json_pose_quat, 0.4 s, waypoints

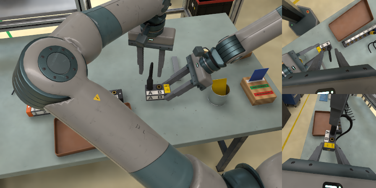R 498 203 122, 11 69 -71, 99 -17 0, 50. L 516 264 225, 0 0 -100, 43 90 0, 50. Camera -13 423 811, 60 -14 -79, -24 -97 -1
{"right": {"position": [0.498, 0.203, 0.122], "rotation": [0.246, -0.708, -0.596, -0.288], "gripper": 0.050}, "left": {"position": [0.516, 0.264, 0.225], "rotation": [0.000, -0.219, -0.976, -0.001], "gripper": 0.050}}

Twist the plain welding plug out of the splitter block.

{"right": {"position": [0.498, 0.203, 0.123], "rotation": [0.252, -0.703, -0.597, -0.293], "gripper": 0.040}, "left": {"position": [0.517, 0.265, 0.157], "rotation": [0.001, -0.219, -0.976, 0.004]}}
